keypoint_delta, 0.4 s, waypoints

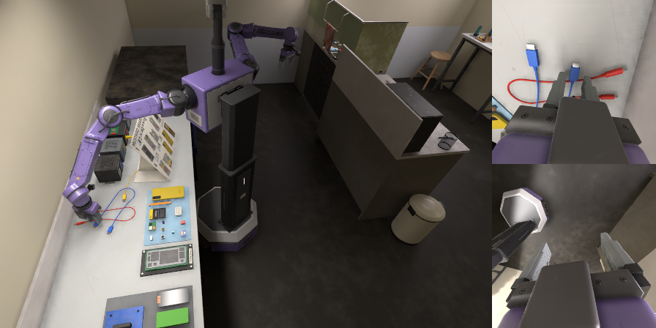R 305 829 1728, 0 100 0, 69 0 72, 94. L -633 1118 712, 1 100 6, -98 0 18, 32. Base. Camera 1154, 4 71 70, 100 -6 0

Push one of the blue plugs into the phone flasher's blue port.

R500500500 L500520500500500499500500499 B500500500
